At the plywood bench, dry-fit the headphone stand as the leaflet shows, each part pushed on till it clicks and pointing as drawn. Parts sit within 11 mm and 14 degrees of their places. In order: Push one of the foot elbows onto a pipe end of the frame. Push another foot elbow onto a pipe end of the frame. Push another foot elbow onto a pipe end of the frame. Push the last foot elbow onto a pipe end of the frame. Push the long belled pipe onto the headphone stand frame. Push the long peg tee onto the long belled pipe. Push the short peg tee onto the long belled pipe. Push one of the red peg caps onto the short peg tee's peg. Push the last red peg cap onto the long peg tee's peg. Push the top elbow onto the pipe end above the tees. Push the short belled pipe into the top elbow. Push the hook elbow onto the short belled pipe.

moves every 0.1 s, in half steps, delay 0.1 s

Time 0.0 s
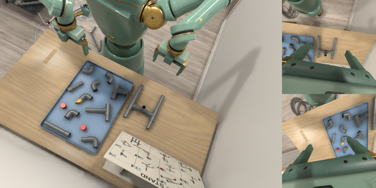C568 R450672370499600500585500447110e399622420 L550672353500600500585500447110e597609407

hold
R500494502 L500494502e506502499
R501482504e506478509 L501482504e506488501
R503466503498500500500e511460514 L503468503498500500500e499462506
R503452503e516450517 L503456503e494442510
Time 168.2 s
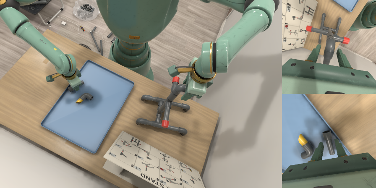C568 R441727347497600498439500579037e393639389 L558646314501600501521499598052e606594367

R500508500
R500512500
R500516502
R500514500
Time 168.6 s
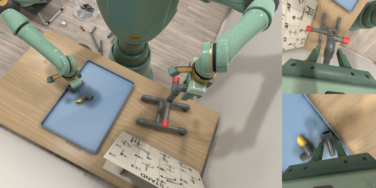C568 R442730347497600498439500579037e394640388 L558646314501600501521499598052e606594367

R498508500
R500504502
hold
hold
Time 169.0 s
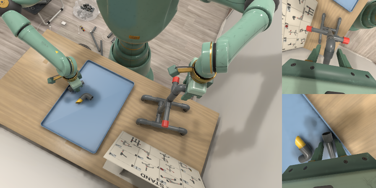C568 R441731347497600498439500579037e394641388 L558646314501600501521499598052e606594367

R500498500498498500464 L500500502500500500460
L500500502500500500460
R498498500500500500500 L500498502500500500460
hold
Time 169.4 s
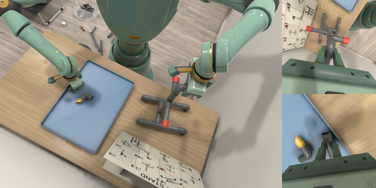C568 R441731347497600498438500578020e394641388 L558646314501600501521499598024e606594367

hold
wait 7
R500488502 L500488502
R500472502 L500478502
R500448502 L498462502500498500500
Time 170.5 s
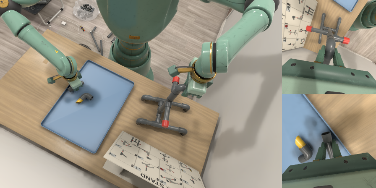C568 R441729347497600498438500579020e393640389 L558645314501600501521499598024e605593367

R502430502 L497454503500494500500
R511424504498496492500 L493452506500484502500
R526422507498490482500 L487462507500472502500
R546414513495482468500e475472538 L480474511502456502500
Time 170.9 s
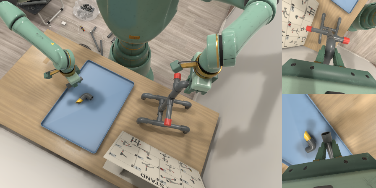C568 R443715348501600497437503577020e390634393 L557636314501600502513498599024e602589368

R565406515495476456500 L476484511504446499500
R575402516493472448500 L476488511504444501500
R579398516493472446500 L476488511504444501500
R583394515490472445500 L476488511504442501500
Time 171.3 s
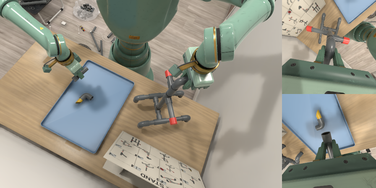C568 R457695351532594495429528564020e385630401 L552633316500600504474496596024e599589368

R585392512492470442500 L476486511504442501500
R584394510492470442500 L474488512504444501500
R586394508492470442500 L474488512504442501500
R588394508492470444500e513502473 L476488511504442501500
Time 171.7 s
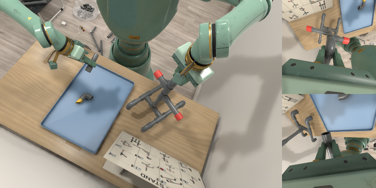C568 R472675353563577499433556549020e385630403 L547631318497600507440493580024e597588367

R587394506492472444500 L476486511504444501500
R589392503492472442500 L476488511504444501500
R588394501492472442500 L474488512504442501500
R590394499492472442500 L474488512504442501500
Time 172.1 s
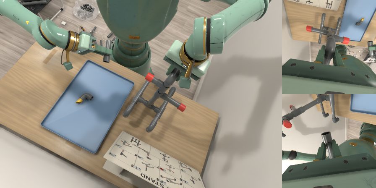C568 R493650354589543514455584529020e391633392 L541629320494600508410491542024e595588366

R587396497492472444500 L476488511505442503500
R587398496492472444500 L476486511505442503500
R585402494493474446500 L476486511504442501500
R572420493494478454500 L475488509504442501500
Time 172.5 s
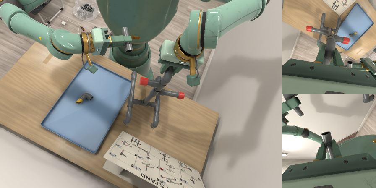C568 R512628353594508533486598517020e406641375 L536627322490599507401490499024e593588366

R554444486495484466500 L475490509504446501500
R538472477498492482500 L479490509504454501500
R526492470500498492500 L485490507504466501500
R516500472 L493492506502480502500
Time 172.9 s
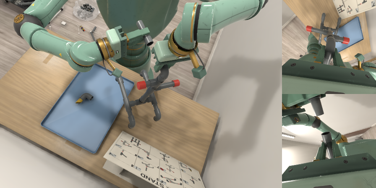C568 R522619349590491543504599513020e418645367 L531626324487599506408490463024e592588366

R510502481
hold
R502500500
L498496502
